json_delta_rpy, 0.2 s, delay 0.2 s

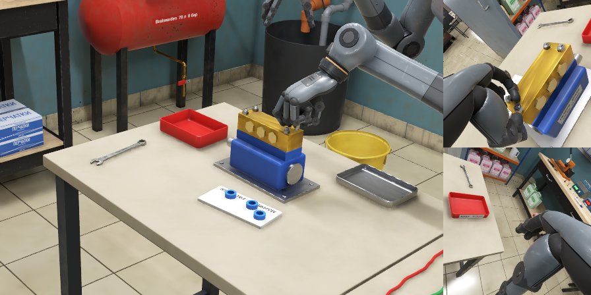R 480 -174 263, 0 0 -100, 100 0 0, 96, tips 17 -13 122, 29 106 123, 6 107 125, -18 107 121. L 475 259 145, 0 -1 -100, -94 -33 1, 8, tips 16 -29 107, 25 -63 109, 6 -44 71, -13 -40 63. Base. Camera 634 1745 787, 0 -90 -43, -100 -3 5

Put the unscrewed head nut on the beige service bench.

{"left": {"position": {"x": 0.2, "y": 0.1, "z": -3.2}, "rotation": {"roll": 0.2, "pitch": -0.1, "yaw": -4.7}, "grip": 0.09, "thumb": {"thumb_x": -0.2, "thumb_y": -0.9, "thumb_z": -0.2}, "index": {"index_x": 0.5, "index_y": 1.2, "index_z": 0.0}, "ring": {"ring_x": 0.1, "ring_y": 0.1, "ring_z": 1.0}}}
